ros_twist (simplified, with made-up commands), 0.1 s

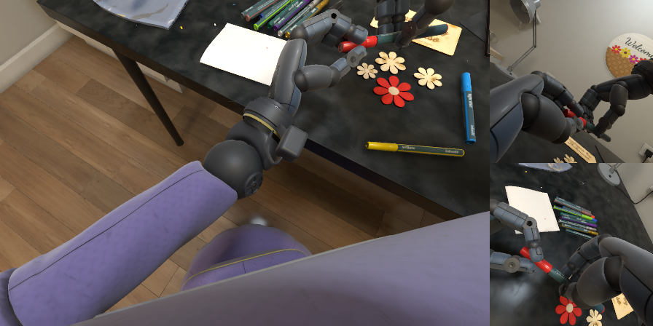R 395 -251 122, -26 4 -97, 97 0 -26, 5, tips 17 31 105, 26 52 106, 7 52 106. L 388 -191 116, 6 -100 2, -94 -6 -34, 0, tips 18 -34 105, 26 -48 106, 7 -48 106. Camera 208 -14 302, 35 -9 -93, -24 -97 0

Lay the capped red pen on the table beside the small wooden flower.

right_twist: {linear: {x: 0.000, y: 0.000, z: 0.000}, angular: {x: 0.00, y: 0.00, z: 0.00}}
right_gripper: {position: 0.000}
right_thumb: {thumb_x: 0.000, thumb_y: 0.000, thumb_z: 0.000}
right_index: {index_x: 0.000, index_y: 0.000, index_z: 0.000}
right_middle: {middle_x: 0.000, middle_y: 0.000, middle_z: 0.000}
left_twist: {linear: {x: -0.001, y: -0.041, z: 0.004}, angular: {x: 0.00, y: 0.00, z: 0.00}}
left_gripper: {position: 0.000}
left_thumb: {thumb_x: 0.000, thumb_y: 0.000, thumb_z: 0.000}
left_index: {index_x: 0.000, index_y: 0.000, index_z: 0.000}
left_middle: {middle_x: 0.000, middle_y: 0.000, middle_z: 0.000}
